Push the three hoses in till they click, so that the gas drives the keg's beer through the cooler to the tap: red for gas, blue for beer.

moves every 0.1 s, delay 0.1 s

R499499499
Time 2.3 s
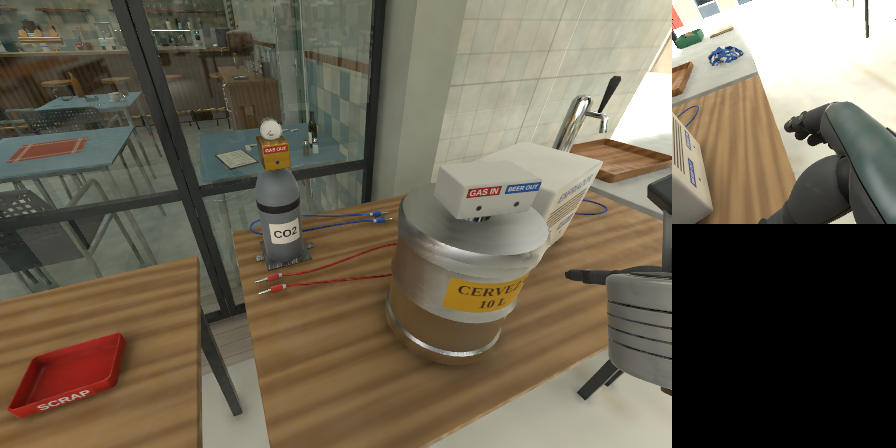C534 R597568319519559578598494481096t515488623i521606624m504606625r487607622l472604602e611508231 E507535

Rm500498500
Ri498500500m500481499r500489501l500498501
Ri496500500m500456485r500458494l502476507
Ri495500500m502445462r502437467l506446496
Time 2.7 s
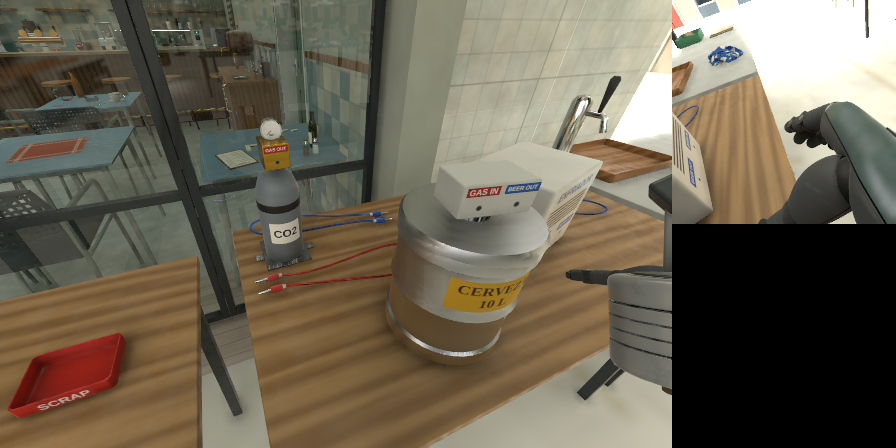C534 R597568319519559578598494481091t515488623i519605624m504583622r487589622l472597606e611508231 E507535

Rm502460457r503450448l507439468
Ri498500500m502483470l505462455
Rm501496487l501489465
Rm500499494l500500486
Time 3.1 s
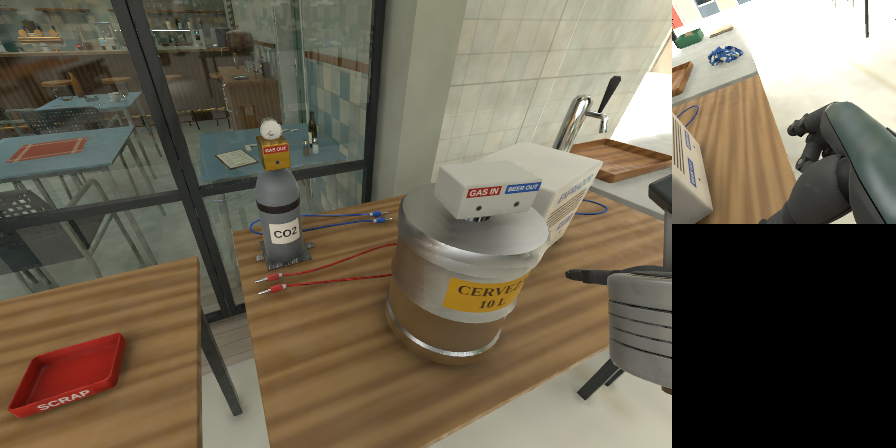C534 R597568319519559578598494481072t515488623i516605624m506544579r490539571l479537566e611508231 E507535

Rm500500495r500501495l501500495
R498498499l501501497
R498493499r500500498l501500499e501495499
R498486499r500500499l500501499e501487500
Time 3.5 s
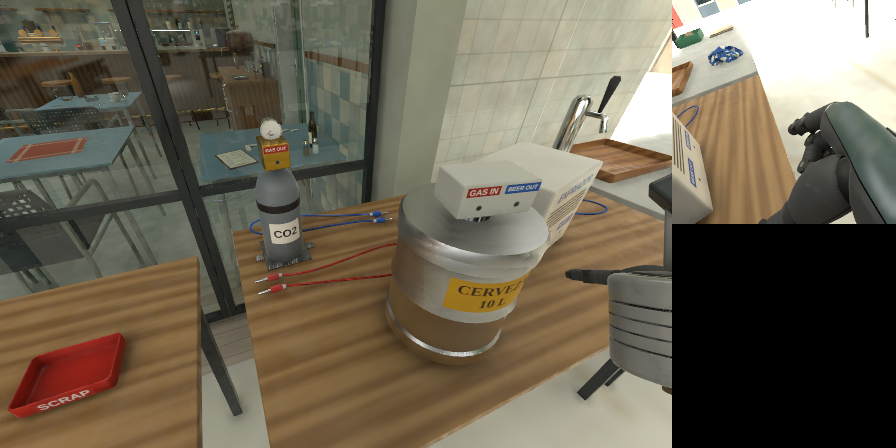C534 R597568318519560578598494481072t515488623i515605624m506544574r490540567l479538561e611508231 E507535

R499479500e501481499
R499475500e501480497
R499473499e501480495
R498475499e501480497
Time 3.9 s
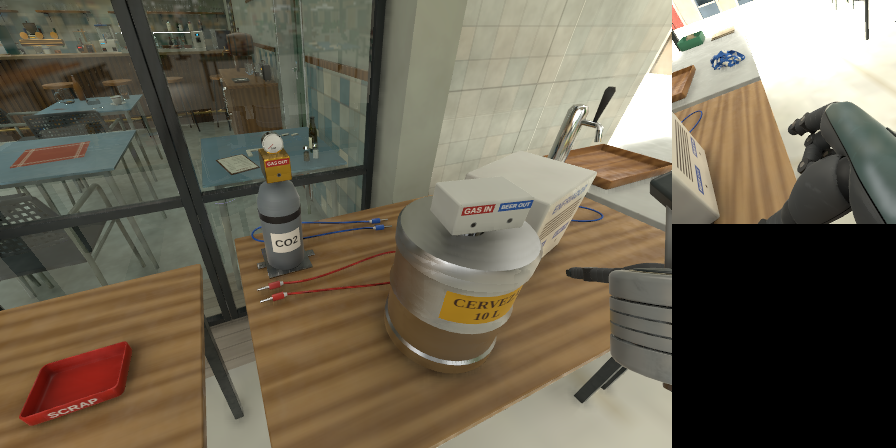C534 R597567319519559578598494481072t515488623i515606624m506544574r490540566l479539560e611508230 E507535

R498478499e501480499
R499479499e501480499
R499477499e501480498
R498477499e502480498
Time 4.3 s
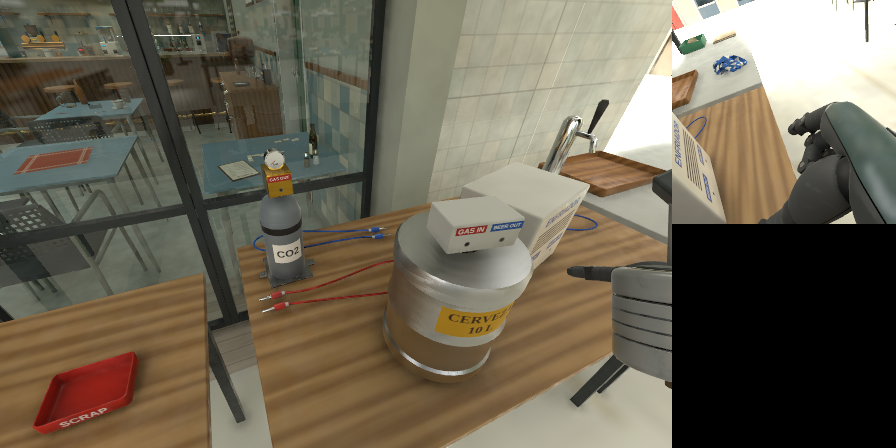C534 R597566318519559578598494481072t515488623i515606624m506544574r490540566l479539560e611509230 E507535

R498478499e502481499
R499478500e502481499
R499478500e501480499
R498478499e501480499
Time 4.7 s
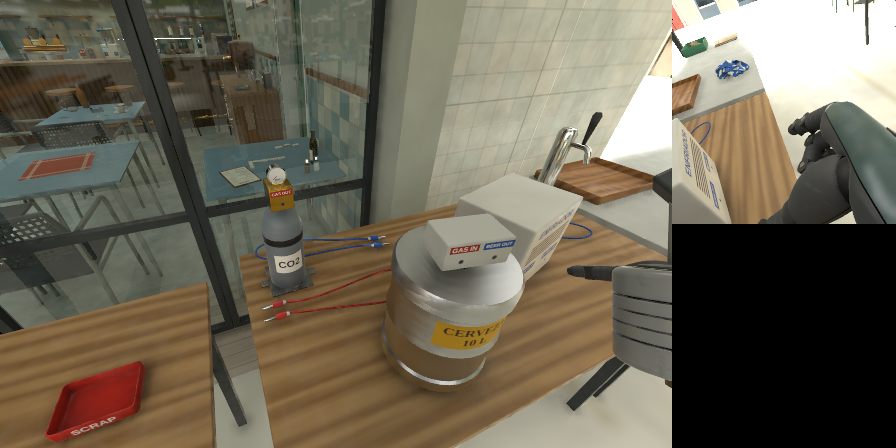C534 R597566319519560578598494481072t515488623i515606624m506544574r490540566l479539560e611509230 E507535

R498479499e501480499
R498481499e502481500
R499486499e503483502
R499492499
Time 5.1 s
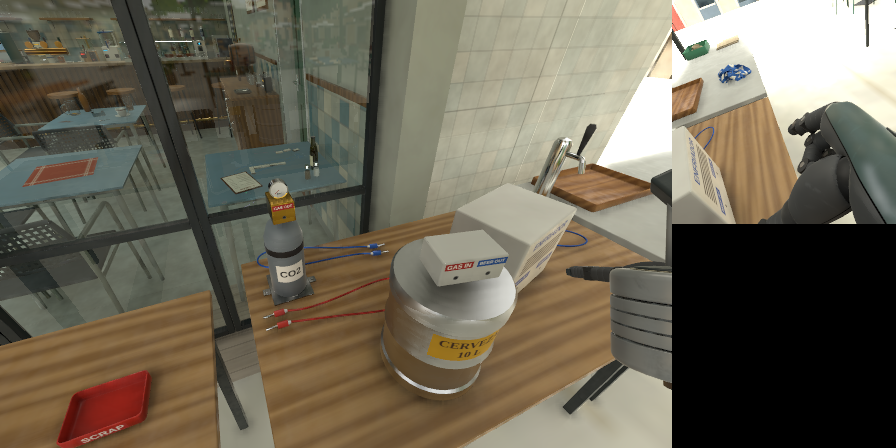C534 R597568319519559578598494481072t515488623i515606624m506544574r490540566l479539560e611508231 E507535

hold
hold
hold
hold
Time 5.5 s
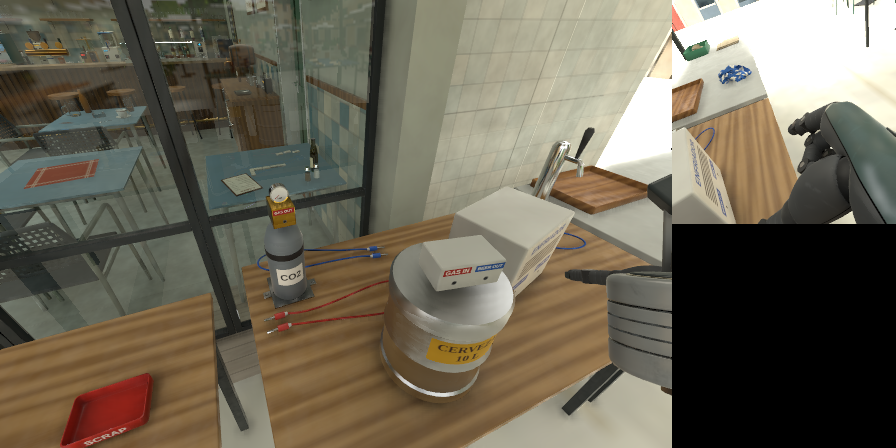C534 R597568319519560578598494481072t515488623i515606624m506544574r490540566l479539560e611508231 E507535

R498499499 B500500501
B498501508
B495502519
B491504532
B488505543
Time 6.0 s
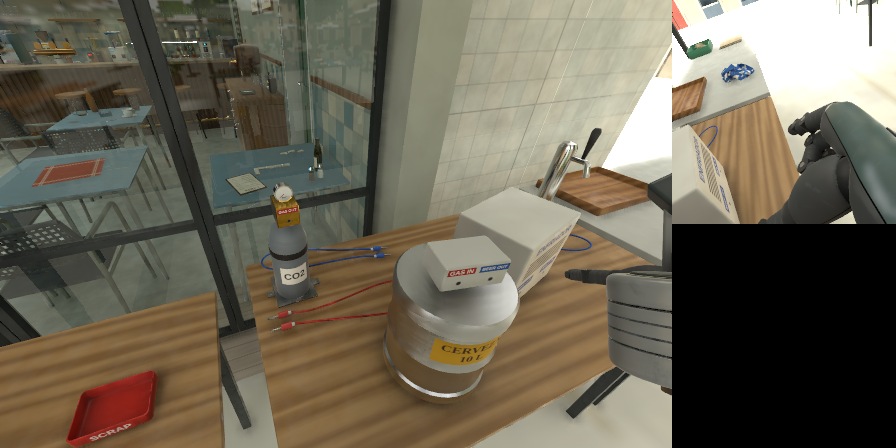C534 R597568319519560578598494481072t515488623i515606624m506544574r490540566l479539560e611508231 E507535

B485507553
B483507561
B480508569
B479508575
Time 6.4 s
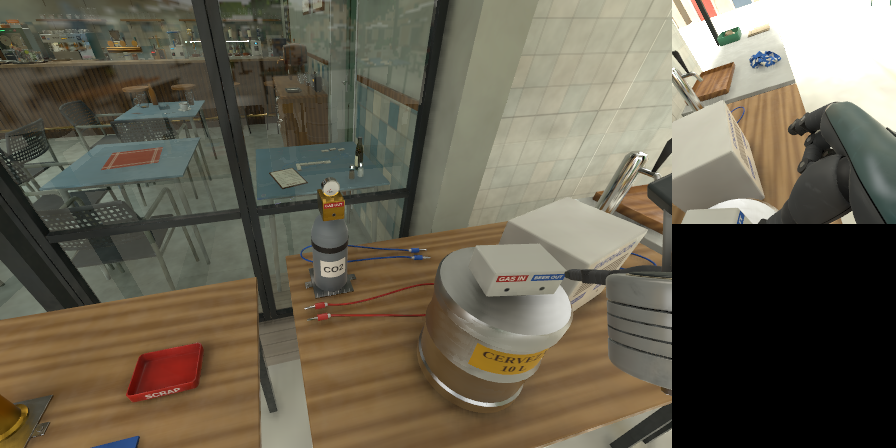C534 R597568318519559578598494481072t515488623i515606624m506544574r490540566l479539560e610508233 E507535

B478509579
B477509580
B477509581
B478508580
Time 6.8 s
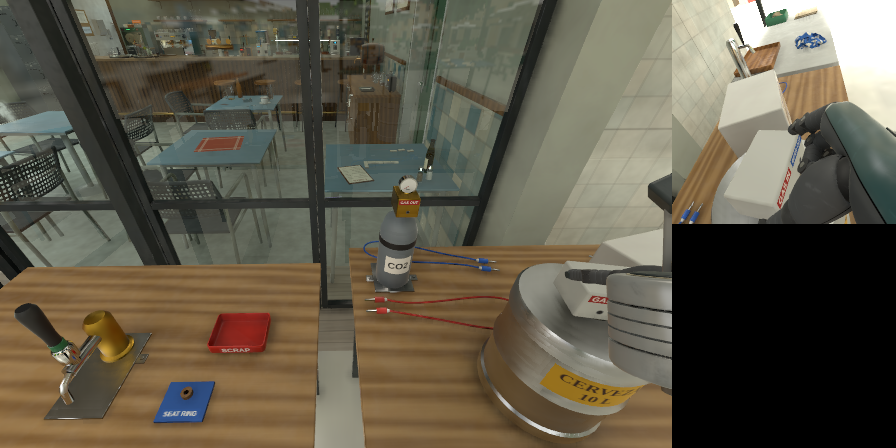C534 R597568318519560578598494481072t515488623i515606624m506544574r490540566l479539560e611508231 E507535

B479508576
B480508570
B482507563
B485506555
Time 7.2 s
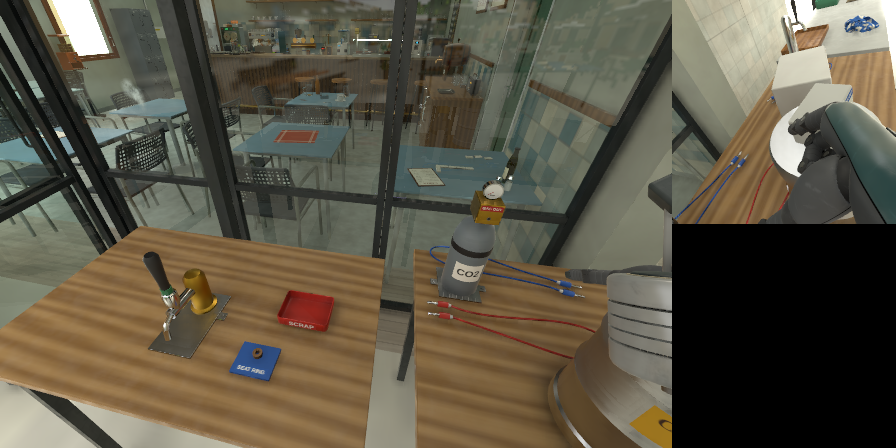C534 R597568319519560578598494481072t515488623i515606624m506544574r490540566l479539560e610508232 E507535

B488505545
B491504534
B494503523
B497502511
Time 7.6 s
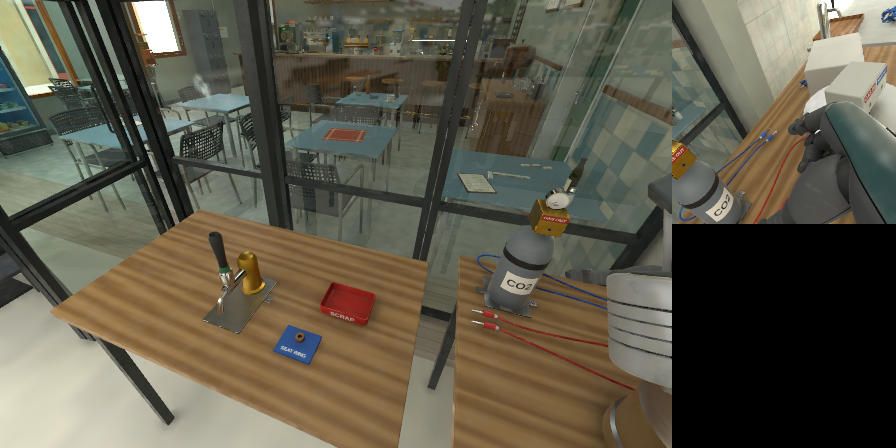C534 R597568319519559578598494481072t515488623i515606624m506544574r490540566l479539560e611508231 E507535

hold
hold
hold
hold
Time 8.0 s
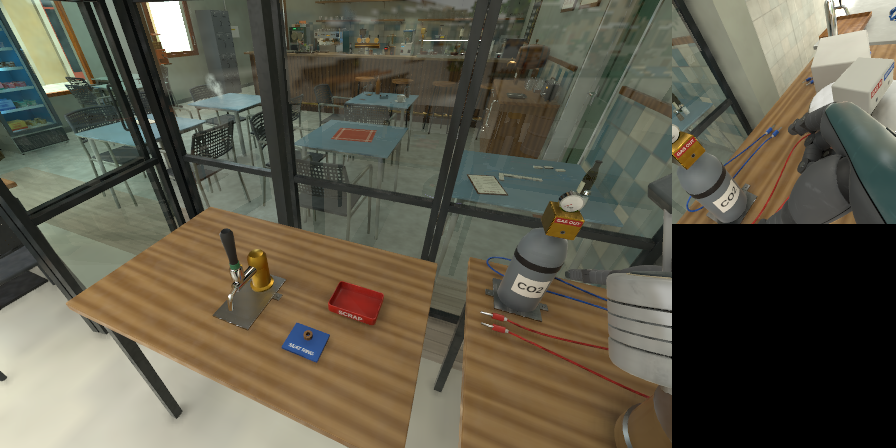C534 R597568319519560578598494481072t515488623i515606624m506544574r490540566l479539560e611508231 E507535

hold
E495500
E475501
E444501
E409502
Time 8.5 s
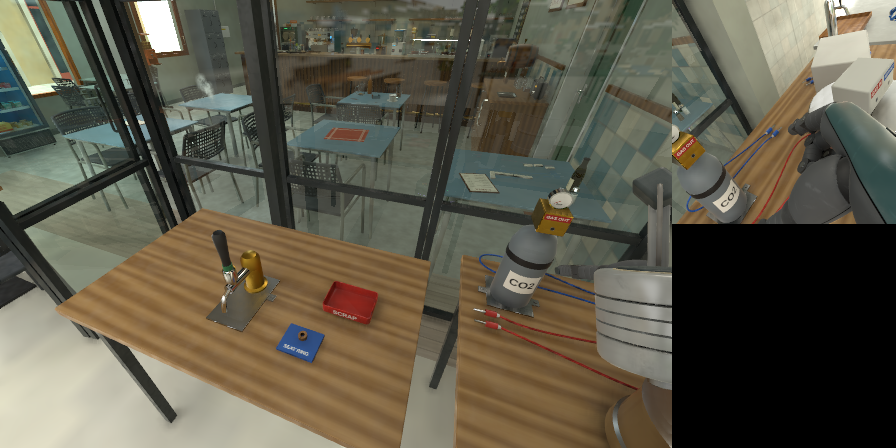C535 R589568326512559579599494489072t515488623i515606624m506544574r490540566l479539560e610508240 E502535

E381502
E367503
E369503
E387502
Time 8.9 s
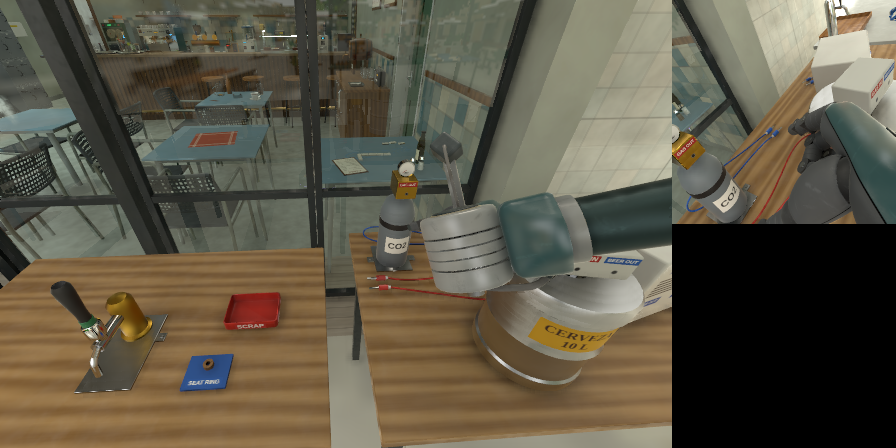C535 R530568356471559575592494539072t515488623i515606624m506544574r490540566l479539560e591508292 E472535

E418502
hold
hold
hold
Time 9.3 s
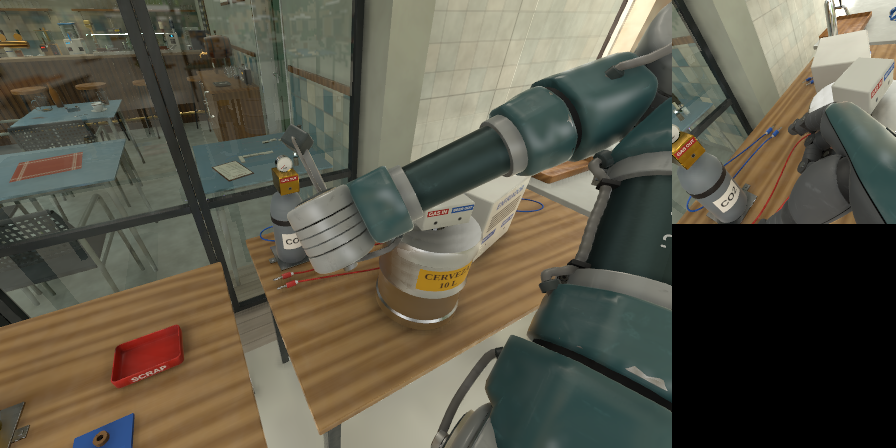C536 R494567359452559564577494563072t515488623i515606624m506544574r490540566l479539560e570508314 E456536

hold
hold
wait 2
R504501509497498501500t500505501i500496501
R509503521494495502500t500510502i500490502
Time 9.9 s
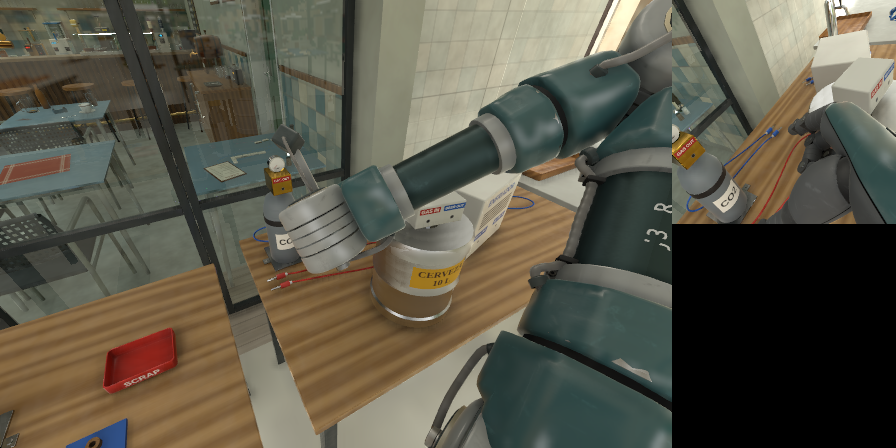C536 R493568359451560564577494564072t515488623i515605624m506544574r490540566l479539560e572509314 E456536

R513507530490491502500t500511501i500489501
R514511534488488502500t500513500i500487500
R512514533487487502500t500510500i500489500e529526488
R510517530487487501500t500511500i500488500
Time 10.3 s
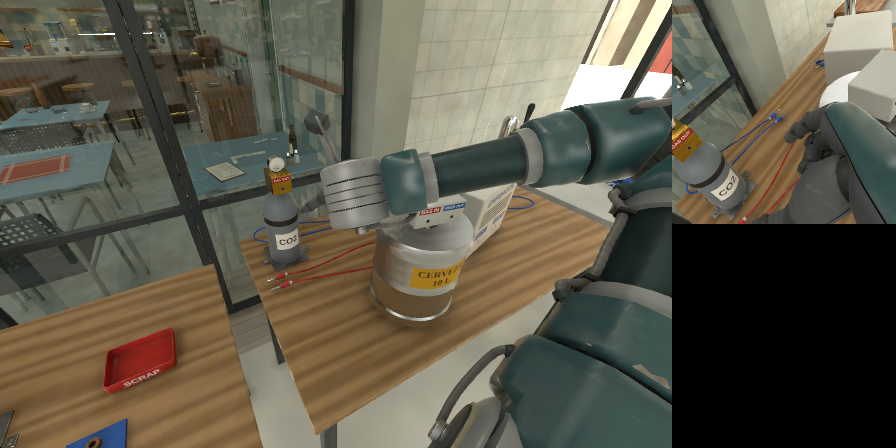C536 R497572372441567546567508574049t515503625i516590625m506544574r490540566l479539560e587523310 E456536

R508521524488486499500t500512500i500488500
R506525520488485498500t500511500i500488500
R503529515489484497500t500510500i500488500
R499534511491484496500t500509500i500493500
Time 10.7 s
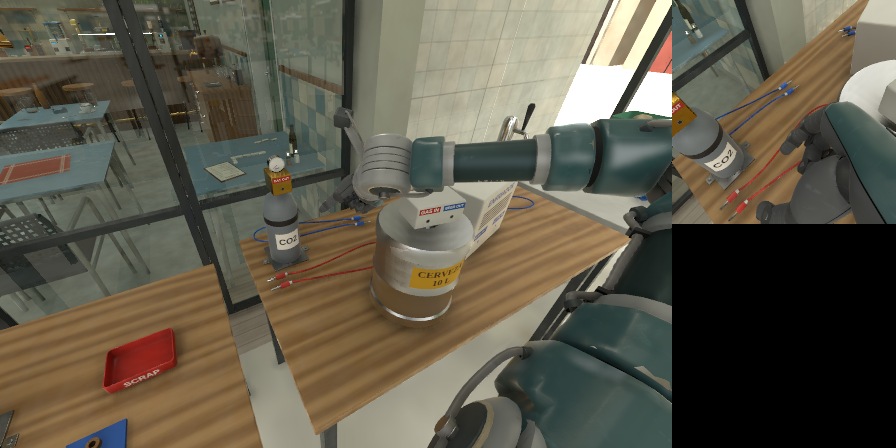C536 R500580380436573524553520582030t515515625i515577625m506544574r490540566l479539560e589525309 E456536

R492541504493483495500t500509500i500495500
R486546500495483494500t500504499i500493499l500500499
R480548497498484493500t502520494i503476493m500500498r500500497l500500498
R477548496501485494500t500501500i500499500m500500501r500500499l500501500
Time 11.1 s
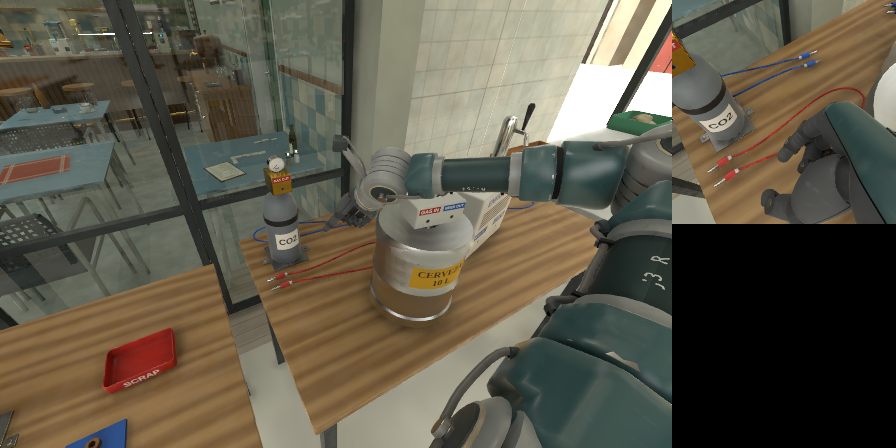C536 R497597382438578499533527590016t515525625i516568625m506544574r490540566l479539560e588534316 E456536

R479541498503488495500t501515496i501489496m500500499r500500499l500500499
R482533500504491496500t499493502i498512503m500500501r500500501l500500501e494590507
R483529501504493497500r500500501e487572503
R476530505505491498500
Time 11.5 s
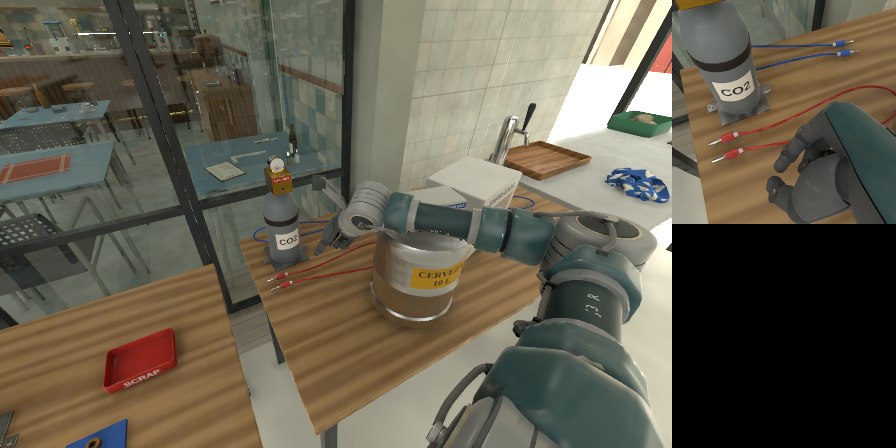C536 R489616382446583490517522596003t516534623i516560624m506544574r490540565l479539559e583573323 E456536

R472539509507490497500
R469541516508489498500
R469540521509489499500
R473535526508491499500
